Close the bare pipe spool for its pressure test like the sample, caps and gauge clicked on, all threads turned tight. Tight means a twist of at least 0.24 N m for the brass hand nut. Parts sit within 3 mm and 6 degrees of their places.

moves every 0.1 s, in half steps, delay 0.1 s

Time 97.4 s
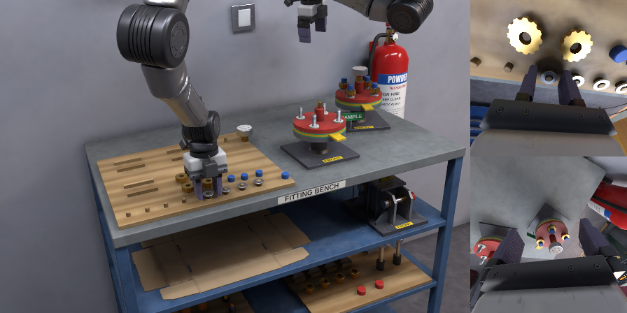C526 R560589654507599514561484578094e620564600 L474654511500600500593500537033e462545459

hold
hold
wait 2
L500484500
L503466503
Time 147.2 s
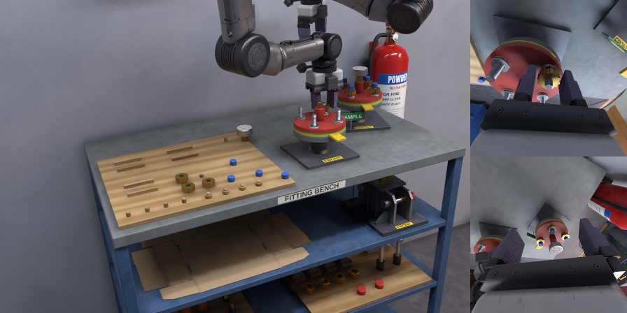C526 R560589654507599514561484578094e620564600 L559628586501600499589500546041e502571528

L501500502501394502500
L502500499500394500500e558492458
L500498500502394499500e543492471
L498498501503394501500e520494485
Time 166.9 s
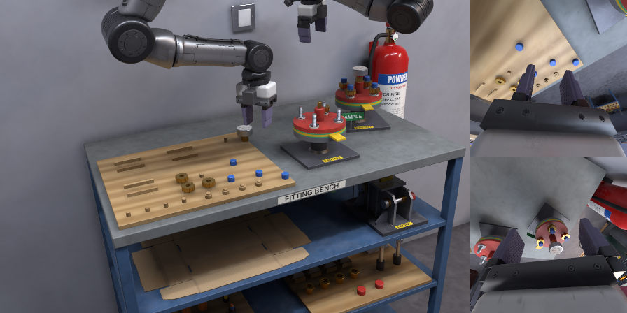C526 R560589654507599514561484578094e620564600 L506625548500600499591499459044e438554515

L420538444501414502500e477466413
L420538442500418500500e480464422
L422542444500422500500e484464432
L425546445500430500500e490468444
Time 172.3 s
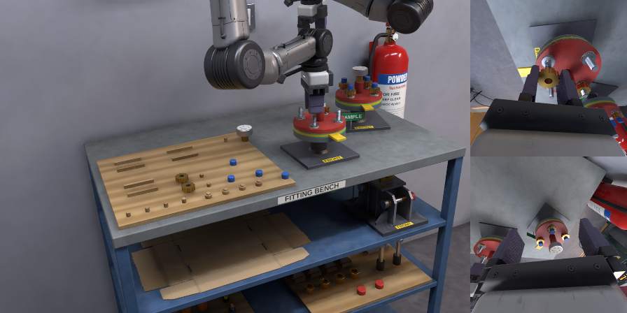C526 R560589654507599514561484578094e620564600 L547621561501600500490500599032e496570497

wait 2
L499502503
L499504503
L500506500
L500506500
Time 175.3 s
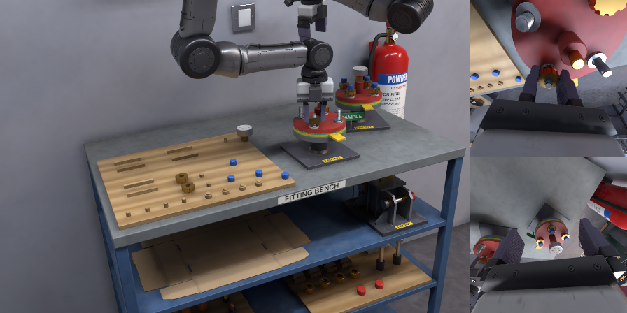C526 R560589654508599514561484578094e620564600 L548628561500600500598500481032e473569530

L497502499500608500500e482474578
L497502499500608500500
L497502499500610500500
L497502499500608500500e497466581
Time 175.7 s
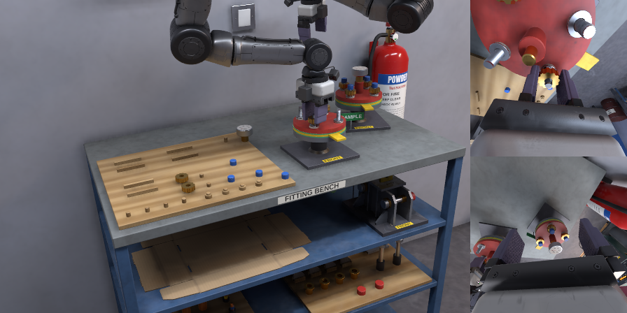C526 R560589654508599515561484578094e620564600 L548628561500600500562500422032e469564547

L497502499500608500500
L496502499500608500500
L496502499500608500500
L496502501500608500500e514470554
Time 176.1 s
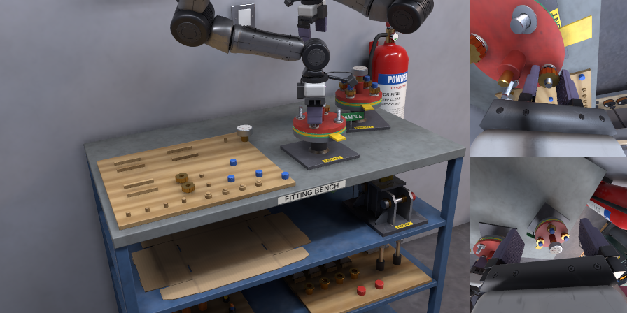C526 R560589654508599514561484578094e620564600 L548628561500600500475500403032e470556563

L496502501500608500500e505488522
L496502501502608499500e500500500
L496502501502608499500e499500498
L496502501502608499500e500498500
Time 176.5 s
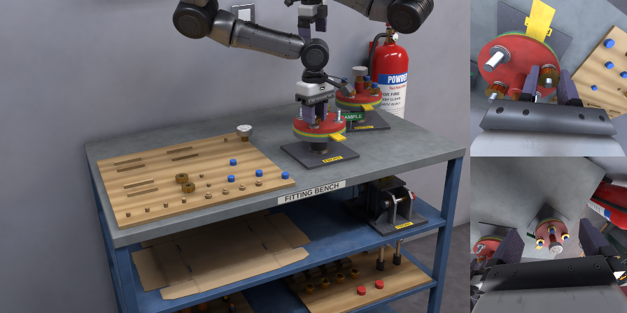C526 R560589654508599514561484578094e620564600 L548628560500600499412500452032e472552570

L496502501502602499510e501498504
L497502503500564500509
L499502503500522500500
hold
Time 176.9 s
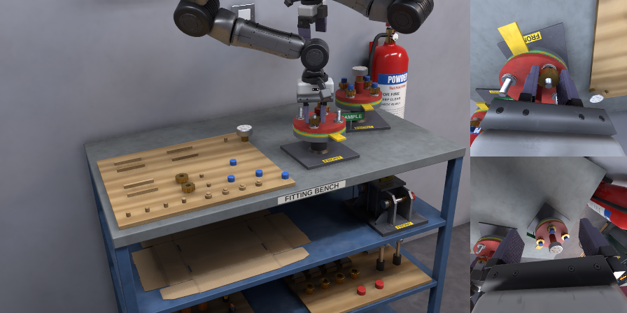C526 R560589654508599514561484578094e620564600 L548628560500600499400500509032e472551572

L498502501
hold
L502500499499492498500
L503500501499456498500
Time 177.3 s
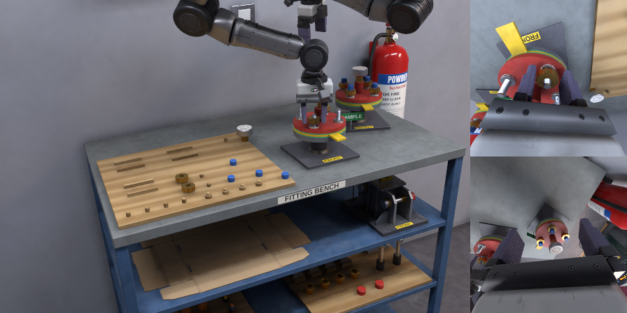C526 R560589654507599514561484578094e620564600 L547628561500600499400500508041e472551572

L502500499500416500500
L501500497501396502500
L500500500501392502500
L499500503502394499500
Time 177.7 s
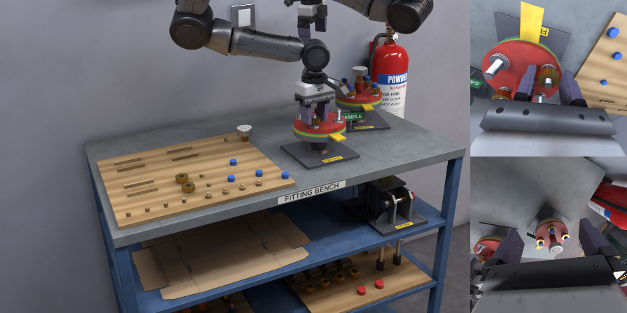C526 R560589654507599514561484578094e620564600 L547628561500600499415499448041e469557561

L500500500502394499500
L499500498500394500500
L502500499500394500500
L500500500500394500500
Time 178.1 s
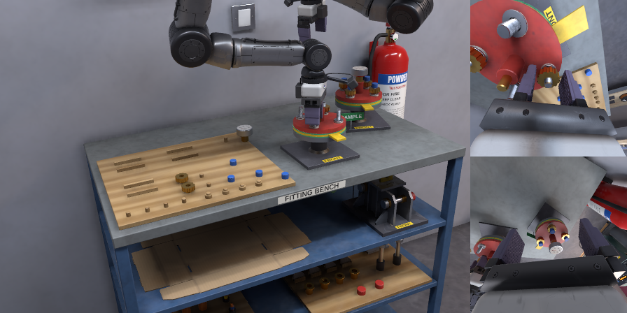C526 R560589654507599514561484578094e620564600 L547628561500600499478500402041e469565543

L500502500500394500500
L500502500501394502500
L500500500501394502500
L502500499500396500500e534510436
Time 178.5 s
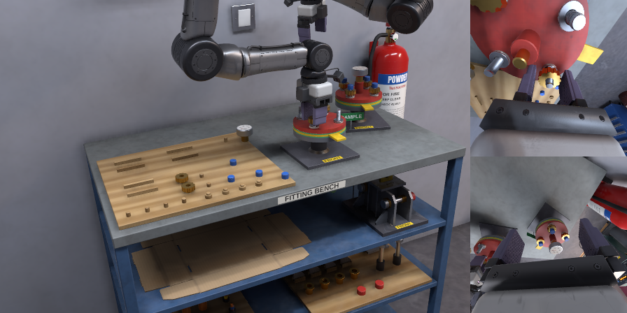C526 R560589654507599514561484578094e620564600 L547628561500600499556500417041e474570526

L500500500500396500500
L501500502500394500500
L502500499500394500500
L500500500501394502500
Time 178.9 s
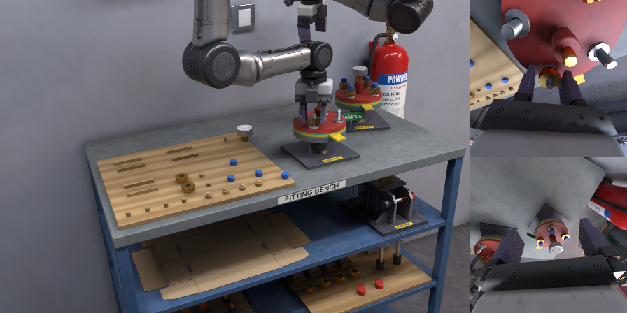C526 R560589654507599514561484578094e620564600 L547628561501600499598499482041e483571512

L500500500501394502500e557494443
L502498499500392500500
L500498500500394500500
L500500500501396502500e569486454
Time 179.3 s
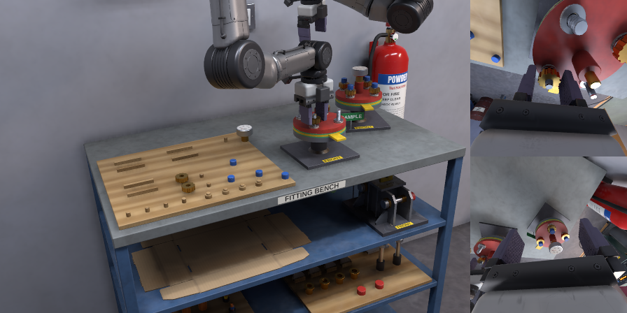C526 R560589654507599514561484578094e620564600 L547628561501600499581500559041e496570498

L501500502501394502500
L501500502501394502500
L502500499500394500500e578472468
L502500499500394500500
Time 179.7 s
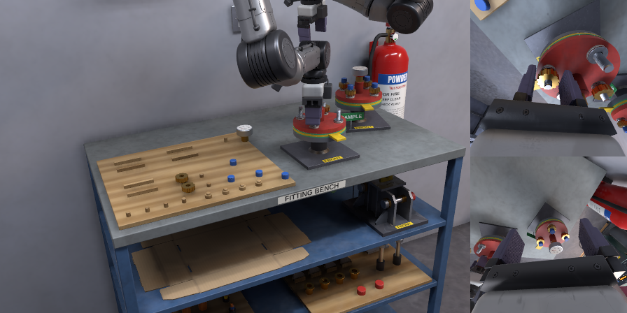C526 R560589654507599514561484578094e620564600 L547628561500600499514501599041e513566489

L498500501501402502500
L502500499501438502500e547480491
hold
hold
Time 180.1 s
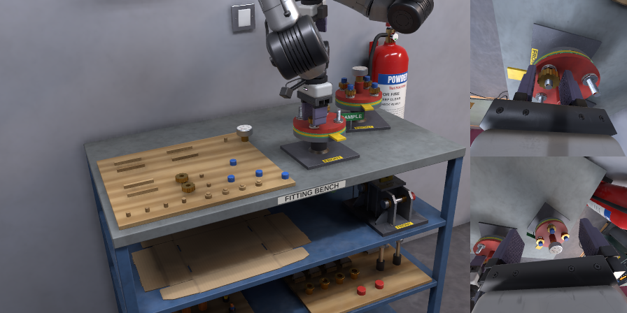C526 R560589654508599514561484578094e620564600 L547629560500600499458501591041e527560485

L500498500500500500479
hold
hold
hold
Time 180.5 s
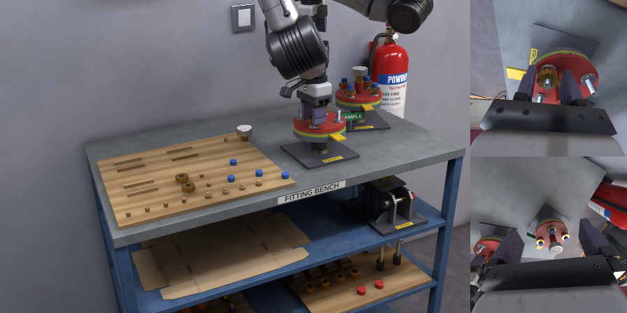C526 R560589654507599514561484578094e620564600 L547628561500600499457501591040e527560485

hold
L501500502
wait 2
L501500502502544499500
L501500502502590499500e427530516
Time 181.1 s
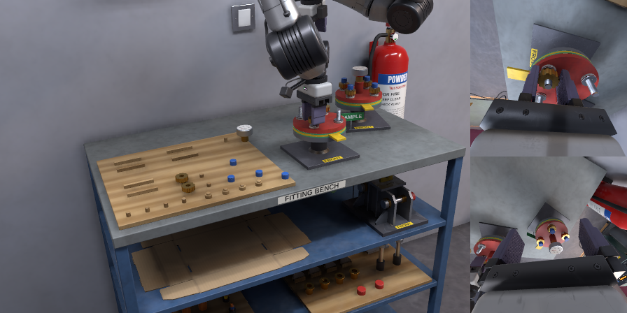C526 R560589654507599514561484578094e620564600 L547628560500600499458501591032e527560485

L501500502502606499500
L501500502502608499500
L502500499500608500500e415528537
L502500499499608498500
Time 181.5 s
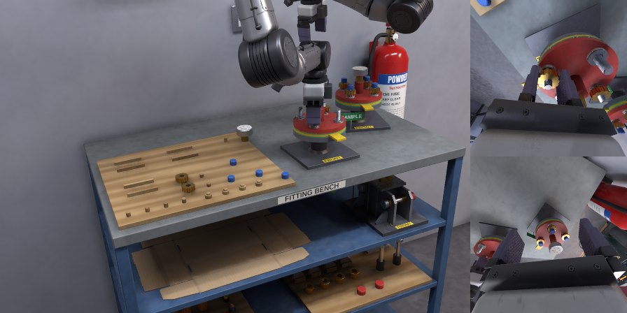C526 R560589654507599514561484578094e620564600 L547628561500600499528501596032e512566489

L502500499499606498500
L501500497502606499500
L499500498499606498500e430510555
L499500498499606498500
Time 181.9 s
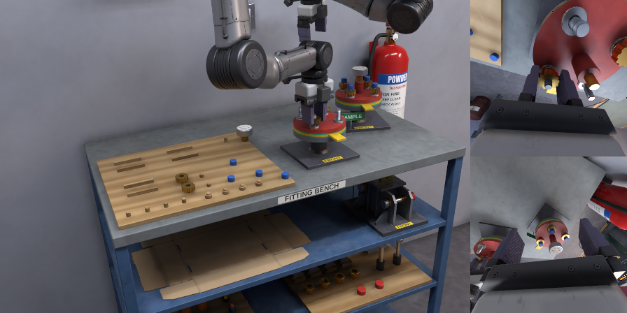C526 R560589654507599515561484578094e620564600 L547628561500600500589500546032e495570499

L499500498500608500500
L499500496500606500500
L497500497499606498500e447496568
L497500497499606498500
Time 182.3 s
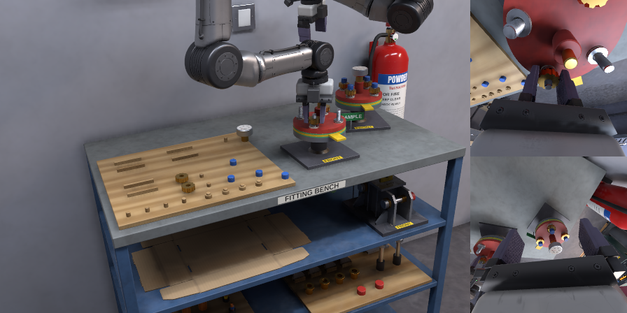C526 R560589654507599515561484578094e620564600 L548628561500600500595500467032e483571512

L497500497500606500500
L495500497500606500500
L495500497500606500500
L496500499500606500500e472478581
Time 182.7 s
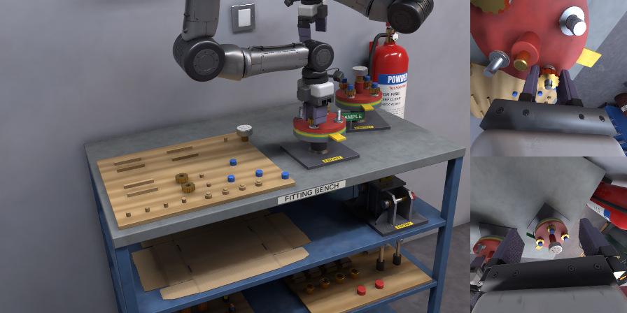C526 R561589654508599515561484578094e620564600 L548628561500600500542500409032e474569528

L496500499500608500500
L494500500500608500500
L494500502500606500500
L494500502500606500500
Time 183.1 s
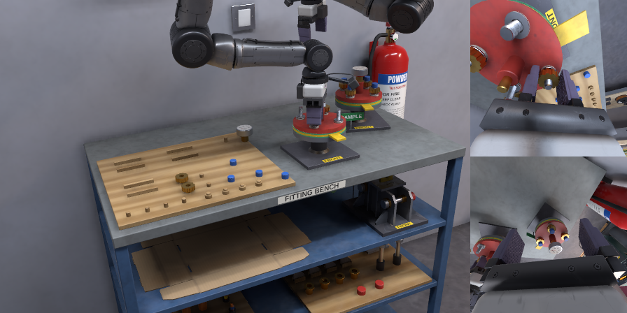C526 R561589654508599514561484578094e620564600 L548629560501600500463500407032e469564545

L494500502500606500500
L497500503502606499500
L497500503502606499500
L497500503502598499510
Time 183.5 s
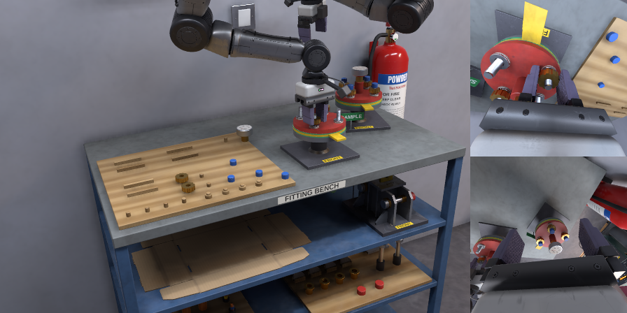C526 R560589654508599514561484578094e620564600 L548629560500600499407500462032e470557561

L497500503502562499509
L497500503502522499500
hold
L505498503502492499500
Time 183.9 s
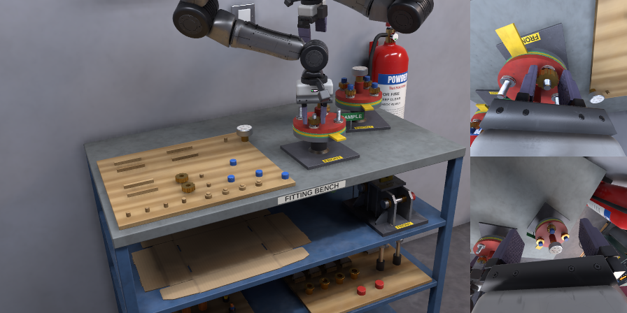C526 R560589654507599514561484578094e620564600 L547629560500600499400500509042e472552570

L505498503500456500500
L503500501499418498500
L501502497500400500500
L501500497500396500500e492534431
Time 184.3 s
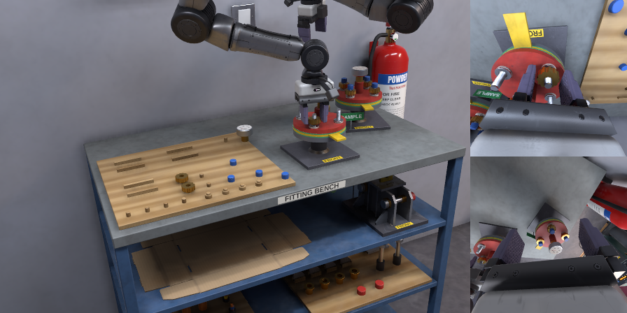C526 R560589654507599514561484578094e620564600 L547629561500600499403500477042e470556564

L500500500500396500500
L499500503500396500500
L500500500501396502500
L502500499501396502500
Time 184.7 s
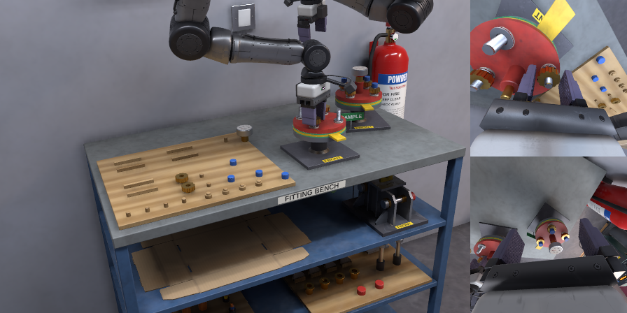C526 R560589654507599514561484578094e620564600 L547629561500600499448499415041e469563548

L500500500500396500500
L500500500500398500500
L500500500501398502500
L502500499501396502500e529514434
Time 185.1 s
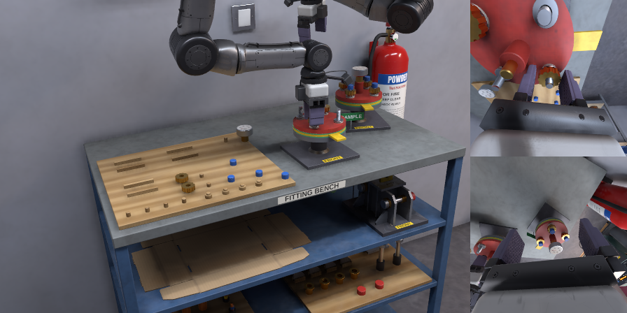C526 R560589654507599514561484578094e620564600 L547629561500600499523499403041e472568532

L502500499502396499500
L500500500502398499500
L500500500500398500500
L500500500500398500500
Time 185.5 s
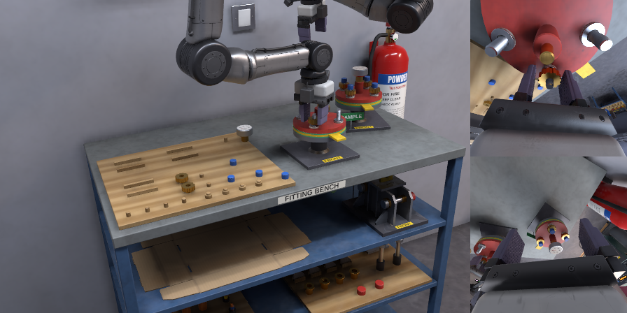C526 R560589654507599514561484578094e620564600 L547629561501600500585499448041e479571516

L500500500501396502500e550500441
L500500500501396502500
L503500501500396500500
L502500499500396500500
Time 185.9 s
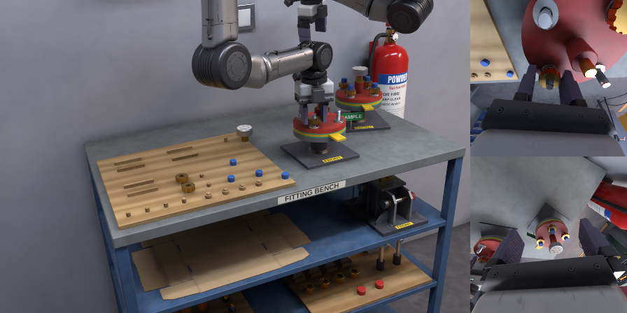C526 R560589654507599514561484578094e620564600 L547629561500600500599500514041e491571503

L500500500500396500500e565488453
L500500500501396502500
L500500500501398502500
L502500499500404500500e570476468
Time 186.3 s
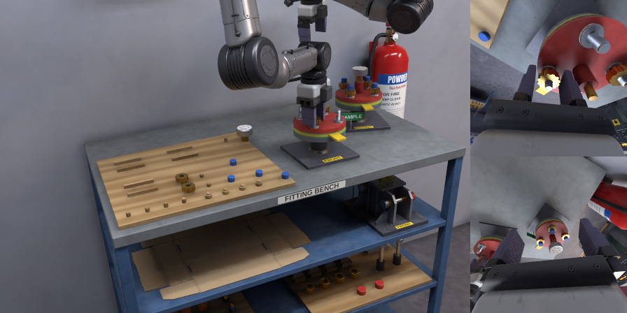C526 R560589654507599514561484578094e620564600 L547629561500600499552500585041e505568492

L500500500500440500500
hold
hold
L500500500501500502479
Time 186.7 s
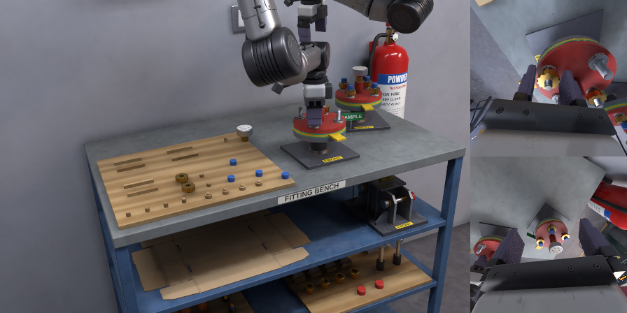C526 R560589654507599514561484578094e620564600 L547629561501600499508501600041e515565488

hold
hold
hold
hold
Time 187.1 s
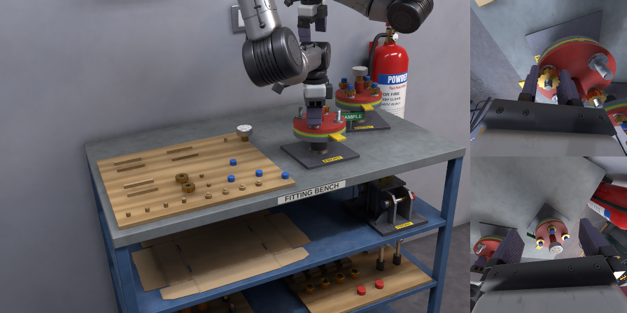C526 R560589654507599514561484578094e620564600 L547629561500600500508500600033e515565488

hold
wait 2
L500500500499544498500
L500500500499588498500e432524529
L500500500499604498500
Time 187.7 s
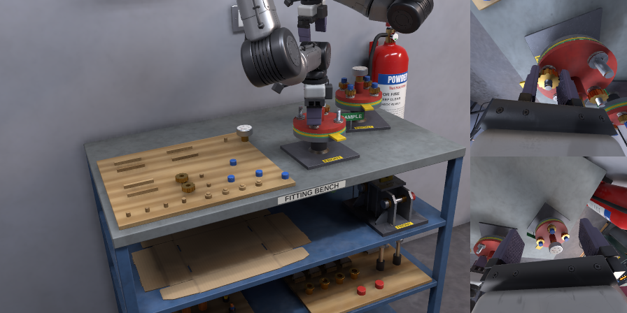C526 R560589654507599514561484578094e620564600 L547629561500600500512500599032e513566489

L500500500499604498500
L500500500500604500500e427514547
L499500498500604500500
L499500498499604498500
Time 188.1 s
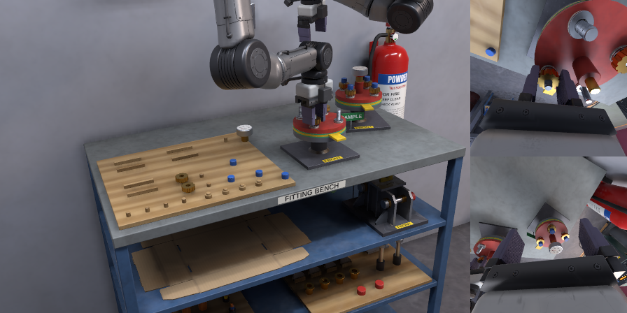C526 R560589654507599514561484578094e620564600 L547629561500600500584500555032e497570498

L499500498499604498500
L499500498499606498500e439502564
L497500499499606498500
L497500499499604498500
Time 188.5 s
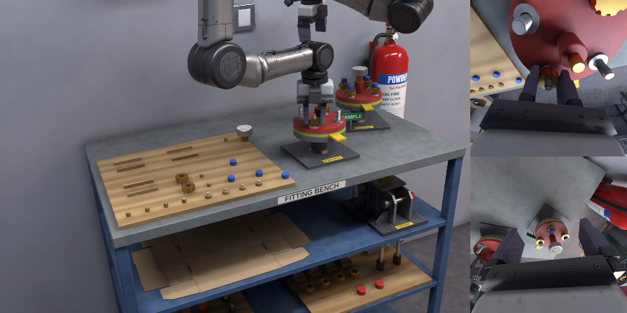C526 R560589654508599514561484578094e620564600 L548629561500600500599500489032e484571511

L497500499499604498500
L497500499500604500500
L496500499500604500500e461486574
L496500499500604500500
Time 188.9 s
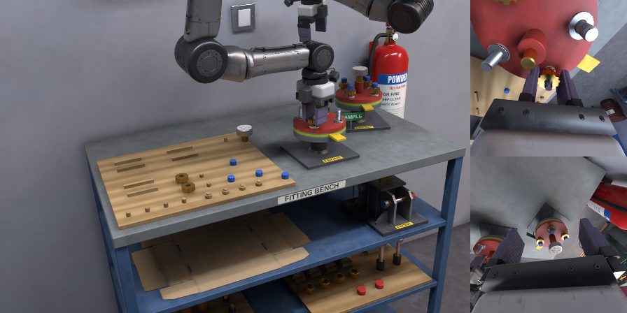C526 R560589654508599514561484578094e620564600 L548629561500600500555500416032e476570525

L496500499500606500500
L496500499500604500500
L496500499500604500500
L496500501500604500500
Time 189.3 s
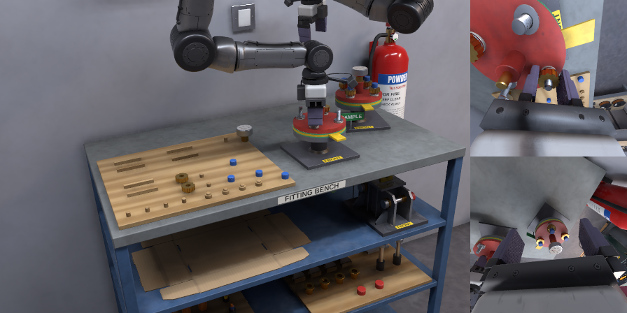C526 R560589654508599514561484578094e620564600 L548629561500600500479500402032e470566541

L496500501500606500500e494466582
L496500501500606500500
L496500501500604500500
L497500503500604500500
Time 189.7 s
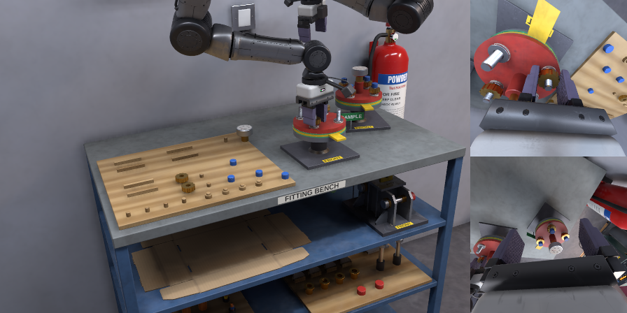C526 R560589654508599514561484578094e620564600 L548629560500600500416500445032e469559558

L497500503500598500510e512466561
L497500503500562500509
hold
hold
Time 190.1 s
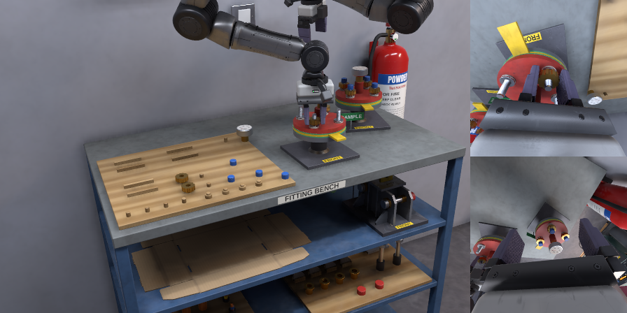C526 R560589654508599514561484578094e620564600 L548629560500600499400500504032e472553569

hold
hold
L502498499500494500500
L502498499500458500500
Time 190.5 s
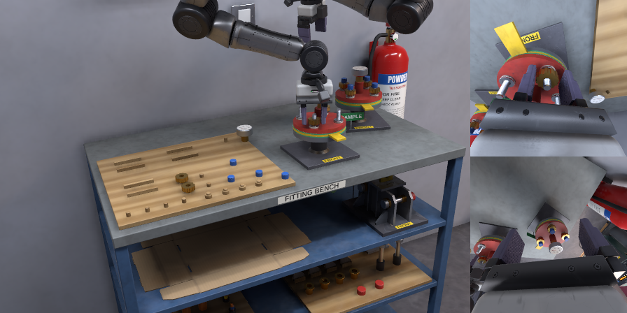C526 R560589654507599514561484578094e620564600 L547629561500600499400500508041e472553570

L502500499500418500500
L501502497500400500500
L500500500502396499500
L500500500502394499500
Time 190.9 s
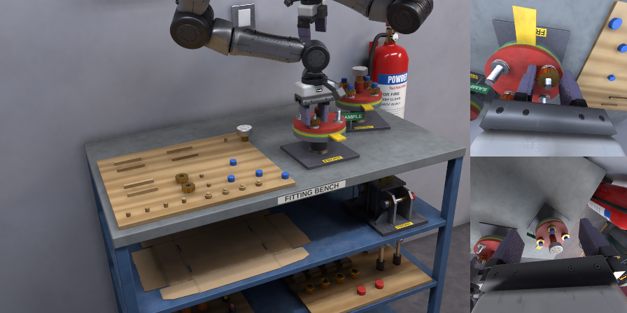C526 R560589654507599514561484578094e620564600 L547629561500600499409500459041e469558560

L500500500500396500500
L500500500500398500500
L500500500500396500500
L500500500500396500500
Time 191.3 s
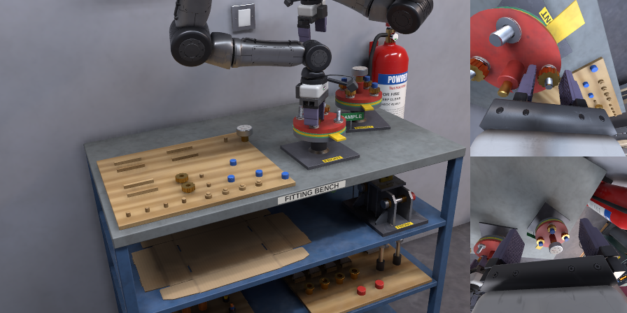C526 R560589654507599514561484578094e620564600 L547629561500600499456500410041e469565543

L500502500501398502500
L500500500501398502500
L500500500500396500500
L500500500500396500500
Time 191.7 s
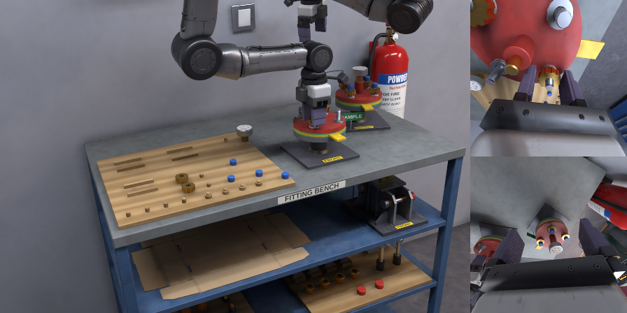C526 R560589654507599514561484578094e620564600 L547629561500600499541500409041e475570526

L500500500500396500500e538506437
L502500499500396500500
L501500502501398502500
L502500499501398502500
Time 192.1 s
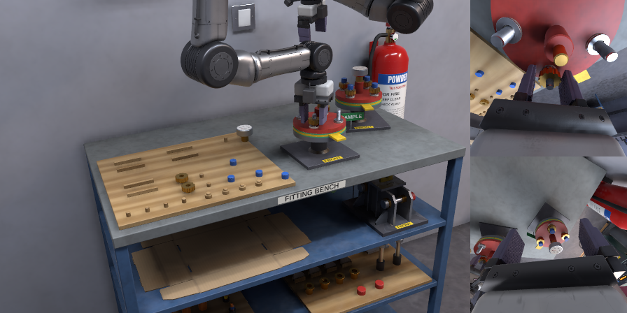C526 R560589654507599514561484578094e620564600 L547629561501600499594499466041e483571511

L502500499500398500500e555494444
L500500500500396500500
L498500501501398502500
L502500499501398502500e567486455
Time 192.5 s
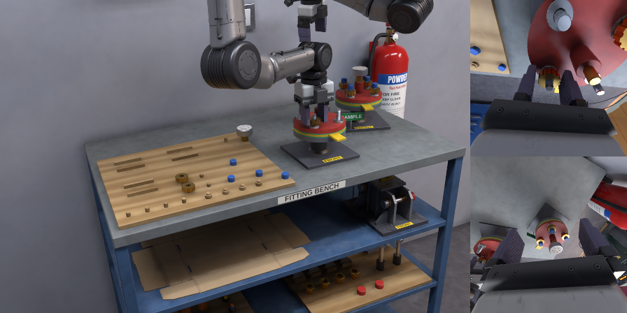C526 R560589654507599514561484578094e620564600 L547629561501600499591500542041e496570499

L502500499501396502500
L500498500500396500500
L500498500500404500500e570476468
L500500500501440502500
